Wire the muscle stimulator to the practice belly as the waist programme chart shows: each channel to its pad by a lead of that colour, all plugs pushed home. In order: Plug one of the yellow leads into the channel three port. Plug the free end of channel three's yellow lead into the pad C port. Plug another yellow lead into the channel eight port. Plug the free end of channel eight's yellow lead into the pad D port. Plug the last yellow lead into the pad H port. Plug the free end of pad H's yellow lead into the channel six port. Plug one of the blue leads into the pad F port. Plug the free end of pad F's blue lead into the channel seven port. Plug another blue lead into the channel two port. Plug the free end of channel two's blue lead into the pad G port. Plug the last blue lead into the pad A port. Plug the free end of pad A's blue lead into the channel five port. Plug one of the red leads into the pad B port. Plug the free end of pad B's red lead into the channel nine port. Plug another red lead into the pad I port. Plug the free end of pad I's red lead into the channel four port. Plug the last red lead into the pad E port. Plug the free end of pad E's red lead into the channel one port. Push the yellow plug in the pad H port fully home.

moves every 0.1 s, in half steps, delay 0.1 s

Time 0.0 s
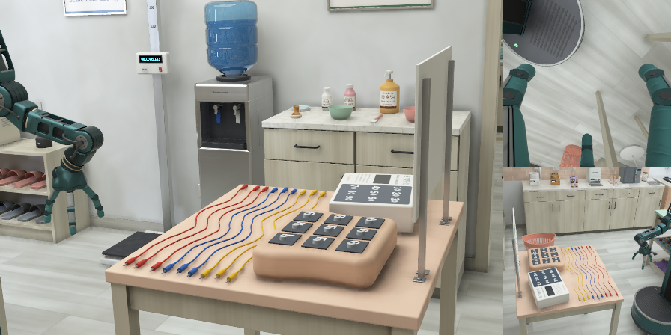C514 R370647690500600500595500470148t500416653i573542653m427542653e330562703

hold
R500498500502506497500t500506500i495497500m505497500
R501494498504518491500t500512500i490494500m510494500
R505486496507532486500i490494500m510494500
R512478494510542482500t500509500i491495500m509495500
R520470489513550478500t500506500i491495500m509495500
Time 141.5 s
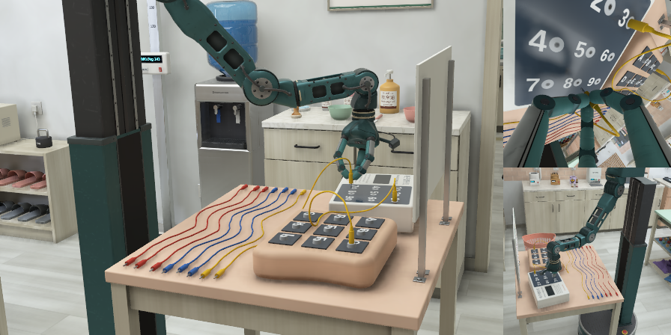C514 R559612652472578444467437430003t500495647i510506650m490506650e503555667

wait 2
R499504502497500501500
R499510502496500502500
R500510500
R500510500
R500510500
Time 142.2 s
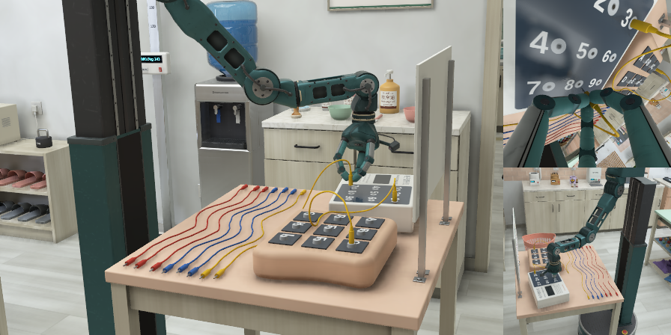C514 R559613652471576442467436431003t500495647i510506650m490506650e504555668

R500508500
R500506500
R500506500
hold
hold
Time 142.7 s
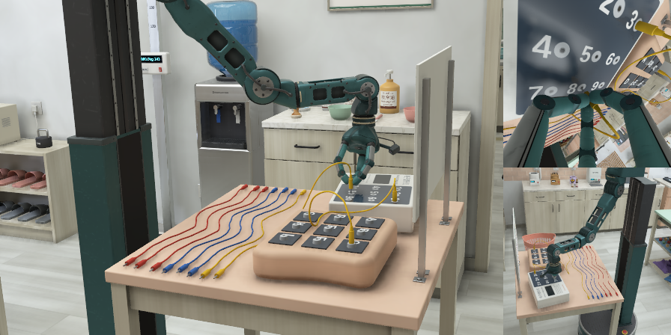C514 R559615652471577442467436431003t500495647i510506650m490506650e504554668

hold
R498504499t500502499i487493492m513493492
R498506499t500503499i486492492m514492492
R498510499
R498510499
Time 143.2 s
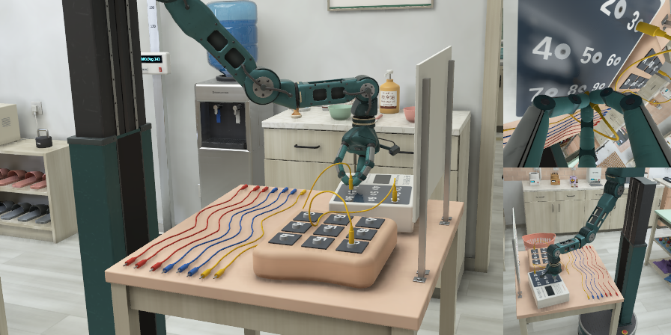C514 R559616652471577442467436431002t500495647i510506650m490506650e504554668

R497510498t500497501i493496496m507496496
Rt500491504i501500500m499500500
hold
Rt500499501i494496497m506497497
Rt500508496i486492492m513492493
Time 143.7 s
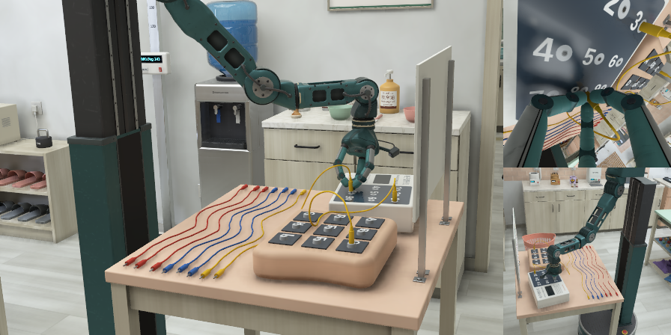C514 R559617652471577442467436431009t500488650i512507651m489507650e504555668

Ri487492493m512493493
Rt500500499i493496497m506497498
R498496496t500488504i504502501m495503501
R496488492t500484505i508504502m491505503
R493480485497502501500i508505502m491505502
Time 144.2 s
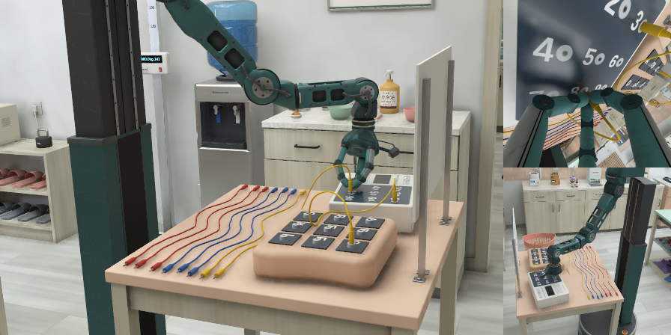C514 R559617651471577442467436431010t500488650i512507651m489507650e503555667

R491476484i507504502m493504502
R494482488498502499500t500504501i498499501m503499501
R497490493t500500501m504498500
R499498497t500501500i495497500
Ri495497500m505497500
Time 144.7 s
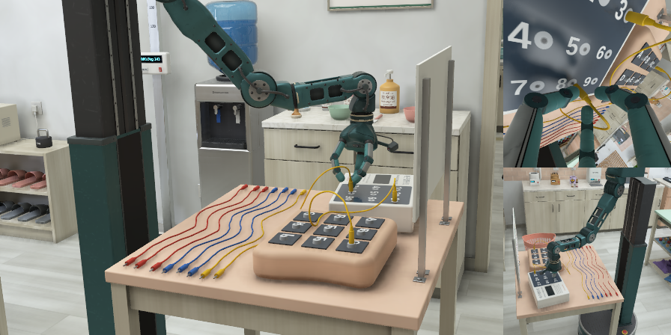C514 R557612649471576442466435432022t500478654i516509653m484509653e502556666

R499500497t500501499i495497500
Ri495497500m504497500
Rt500501499i494497499m505497499
Ri494497499m505497499
Ri495497499m505497500
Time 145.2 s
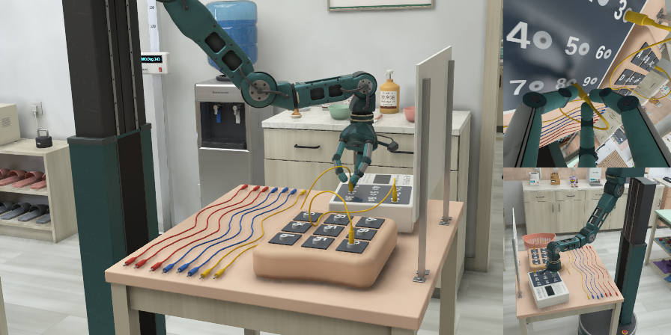C514 R557612649471576442466435432012t500477653i509505653m491505652e502556666

Ri500500499m504498500
Ri500500499m504498500
Rt500507498i492495496m506497496
Rt500513495i484491491m512493491
hold
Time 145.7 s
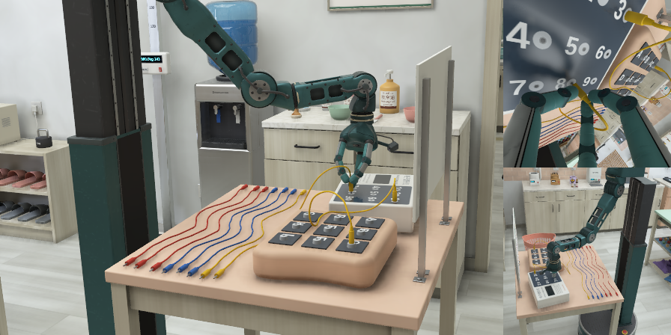C514 R557613649471576442466435432009t500477653i508505653m494503652e502556666

Rt500514494i484491490m514492490
Rt500515493i483490488m515491489
Rt500517492i481489487m516491488
hold
hold
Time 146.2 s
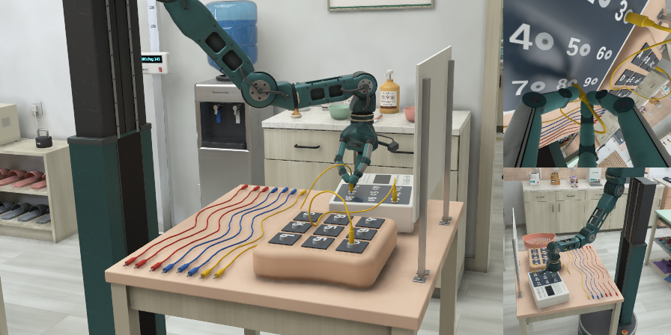C514 R557613649471576442466435432005t500478652i505503652m496502650e502556666

R496500495m515491489
R497504493
R497510493
R496514492
R493520493
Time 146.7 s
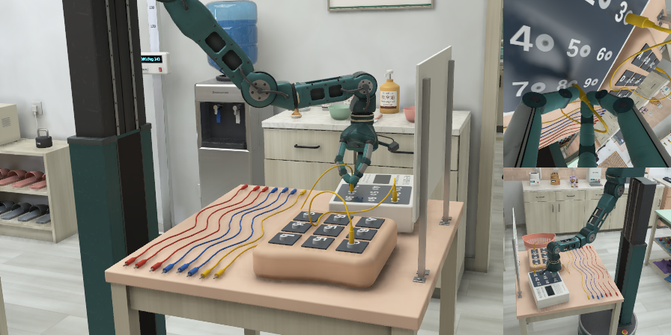C514 R558613649472576442466436432004t500479652i506503652m496502650e502556666

R494524491
R494528491
R494528491
R496522492
R496520492
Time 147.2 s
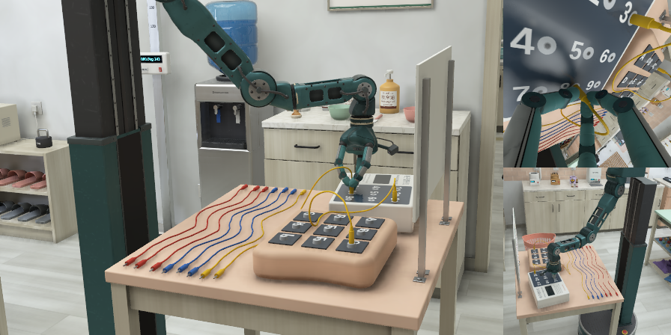C514 R557615649472577442465436432004t500479652i506503652m496502650e502556666

R497514493
R497506493
hold
R496506492
hold
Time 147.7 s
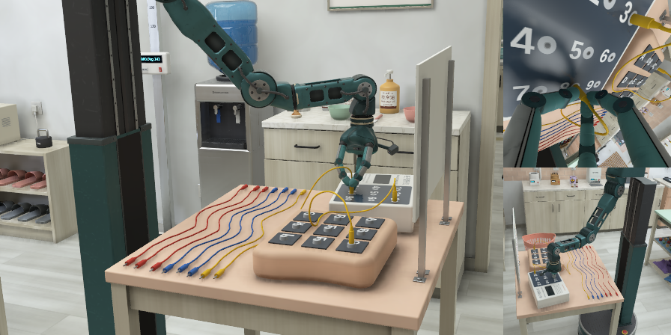C514 R557615649471576442466436432004t500479652i505503652m496502650e502556666

hold
Rt500516494i482490487m514492490
Rt500513496i489493492m508495494
Rt500507498i501500497m497502499
Rt500503500i510506500m488507502
Rt500503500i511506501m487507503
Ri510506501m488507503
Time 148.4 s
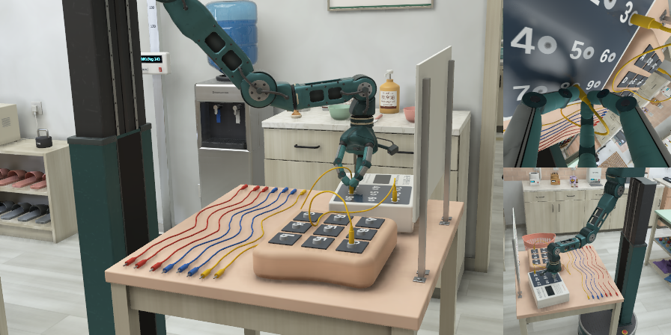C514 R557615649471577442466436431012t500480652i511506651m490506651e502556666

R496500495t500502500i505503501m495503501
R503482507t500502500i501501500m499501500
R511462520497498501500t500503500
R517446531494486501500i499499500
R517440536490474500500t500501500
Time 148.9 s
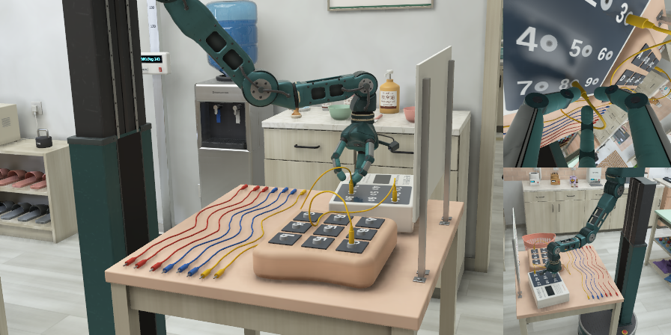C514 R559608652473575440469434432021t500482652i517510652m483510652e504555669

R517430524481458499500t500499500
R516426501472448498500
R513430468464442499500
R508440440462438503500
R500458422462438513500
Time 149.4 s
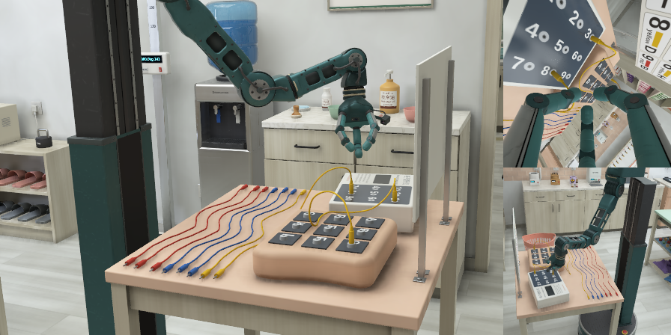C514 R564591651504560420495420440021t500481652i516510652m483510652e497560673

R492474414464440521500
R481492411467442530500
R471502412468444539500
R455512410472446544500
R441520410476450549500
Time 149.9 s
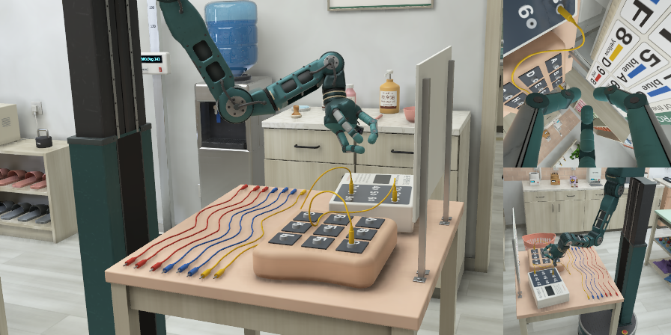C514 R561586628538541417541412475021t500481652i516510652m483510652e481568665

R422524412478456553500
R408526415478462556500
R397526421479468558500
R393526430479472561500
R393528440480474564500
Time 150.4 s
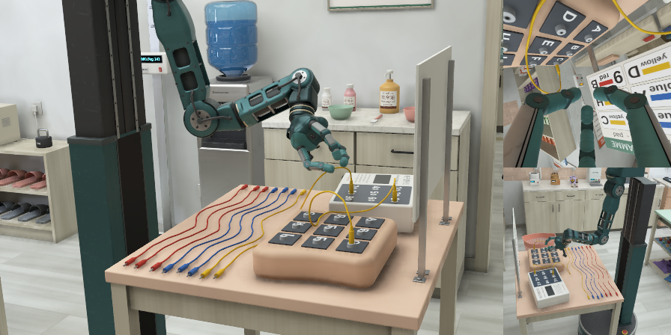C514 R538593606545548425581443512021t500481652i516510652m483510652e461574661

R394534449482474565500
R402538459483474566500
R411542467487474569500
R421548474493476570500
R427550479500476570500
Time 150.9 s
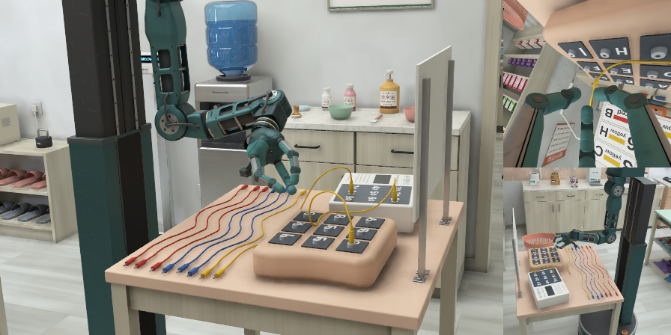C514 R511603594531561427592501539021t500481652i516510652m483510652e447574664

R428550481505478569500
R428548481511478568500
R427544479515480569500
R429540473519480567500
R441538469521478561500
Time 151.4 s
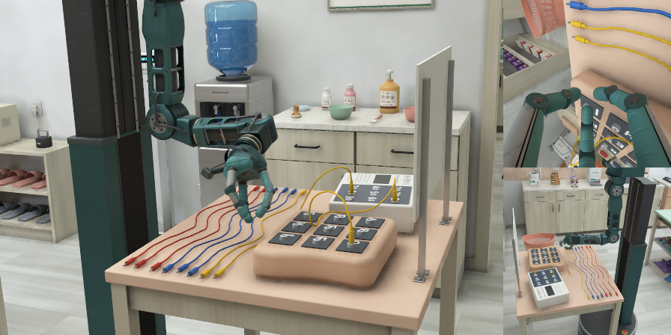C514 R491616588500578437565548559021t500481652i516510652m483510652e444574666

R456536469518476554500
R474534475515474542500
R485530483511476530500
R494520491506486516500
hold
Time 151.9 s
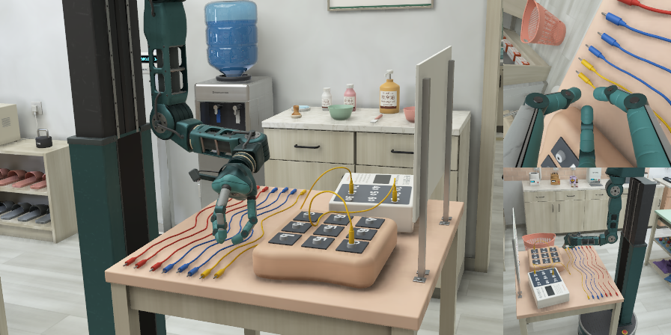C514 R481625582480582446529557577021t500481652i516510652m483510652e446574666

hold
hold
hold
R494512474498498499500
R487526449498496499500
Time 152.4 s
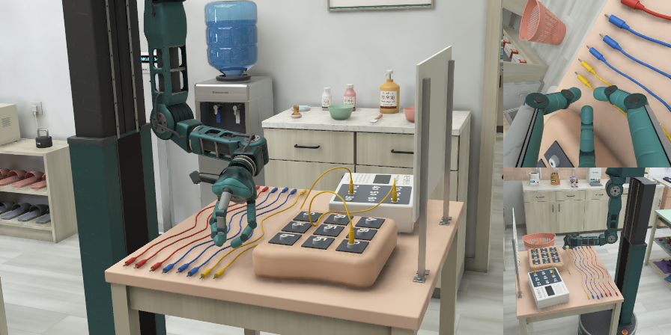C514 R481626580481582446528558577021t500481652i516510652m483510652e447574665

R483538444
R488542455501498498500
R495536472501496498500
R502524490497492501500
R511512495492486502500
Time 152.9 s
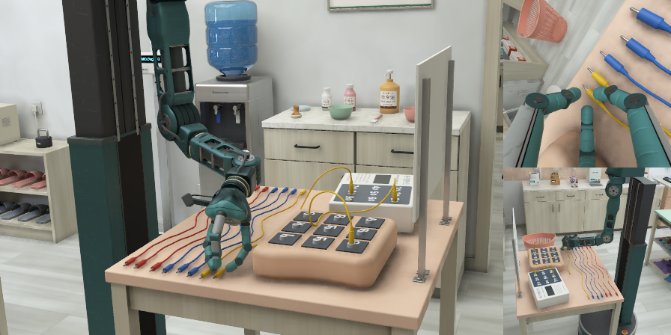C514 R479635570483582445525558578021t500481652i516510652m483510652e451574661

R518506495485478504500
R521506495477476506500
R518508498472478505500
R510510500475490505500
R501512503479500502500
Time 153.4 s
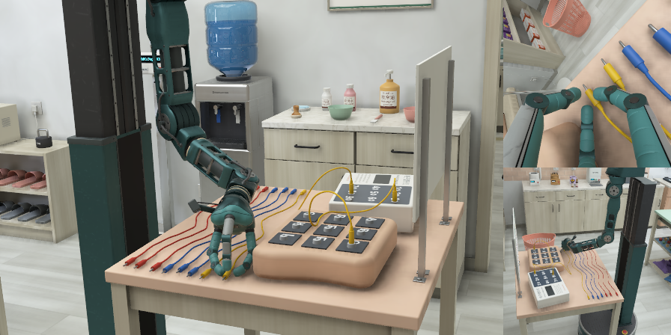C514 R483636569490569428509573568020t500481652i515509652m484509652e451574662

R499512502487502501500
Rt500501500i500500501m500500501
Rt500503498i498499499m502499499
R498512499502502501500t500507497i494496497m506496497
R497512501t500509496i491495495m509495495
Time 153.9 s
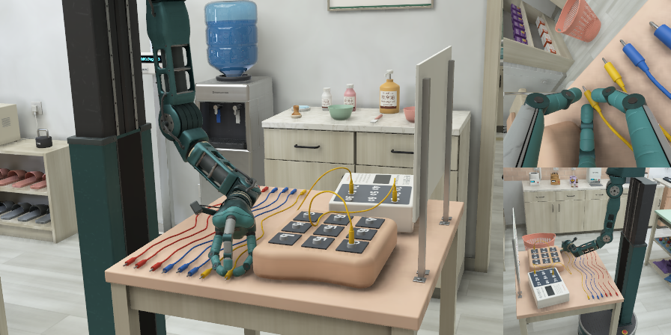C514 R483637569489564424510577563012t500484651i512507650m488507650e453574660

R497510501t500505498i496497498m505497498
R497510501t500504498i494496497m506496497
Rt500499501i497498499m503498499
R497512501t500501500i494497498m506497498
Rt500501500i493496497m507496497
Rt500502499
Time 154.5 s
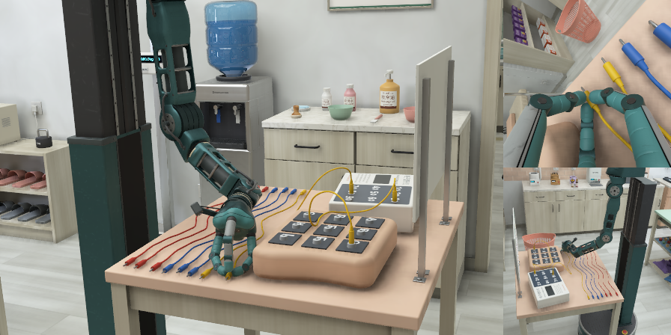C514 R483637569489563423510577562006t500491649i510506650m489506650e453574660

hold
R497504501
R497496501
R497486501
R498474499
R499468502
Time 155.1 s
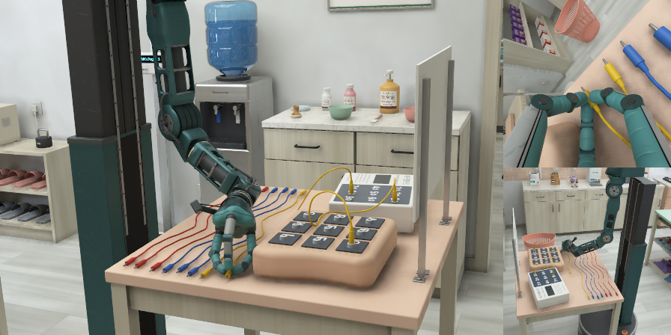C514 R483635569489564424510577563006t500491648i511506650m489506650e451575662

R499466502
R500478500
hold
hold
hold
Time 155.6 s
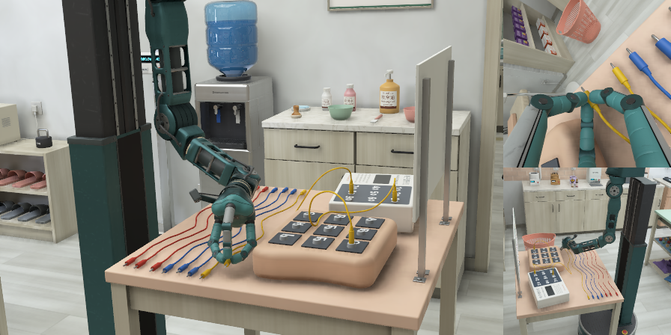C514 R483630569488564424510577563006t500491648i511506650m489506650e449574664

R500498500
hold
hold
hold
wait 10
R495488514505492506500t500499501i495497498m505497498
